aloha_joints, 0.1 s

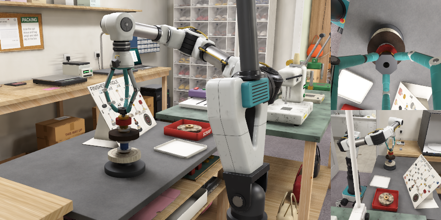R joints 117 18 -86 92 -71 100 -104, 462 54 233, 0 0 -100, 100 -1 0, 36, tips 0 -22 198, 19 13 198, -24 15 199. Torso joints 257. Base. Camera -404 931 519, 60 -77 -23, -79 -61 0
[2.043, 0.312, -1.495, 1.600, -1.235, 1.743, -1.807, 0.21, 0.000, -0.022, 0.198, 0.019, 0.013, 0.198, -0.024, 0.015, 0.199, 0.257, 0.000, 0.000, 0.000]

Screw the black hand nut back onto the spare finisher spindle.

[2.087, 0.320, -1.555, 1.602, -1.196, 1.692, -1.252, 0.12, -0.001, -0.014, 0.196, 0.001, 0.009, 0.193, -0.001, 0.002, 0.191, 0.257, 0.000, 0.000, 0.000]
